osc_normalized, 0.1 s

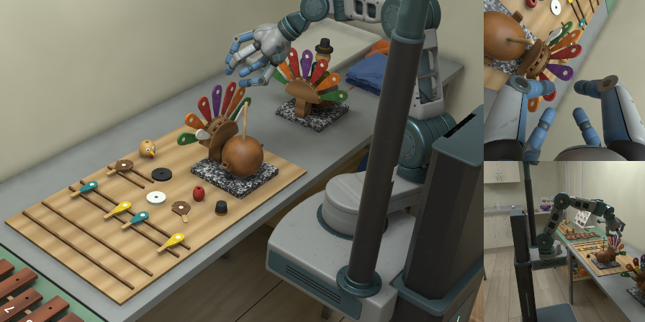R 518 -137 278, 56 40 -72, 82 -18 54, 49, tips 0 -34 157, 34 0 158, 0 34 157, -34 0 158. Base. Camera -515 1151 1114, 51 -66 -56, -76 -64 6

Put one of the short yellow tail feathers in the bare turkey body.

[0.018, 0.138, 0.034, -0.010, 0.092, -0.059, 0.38, 0.000, 0.000, 0.000, 0.000, 0.000, 0.000, 0.000, 0.000, 0.000, 0.000, 0.000, 0.000, 0.000, 0.000, 0.000]
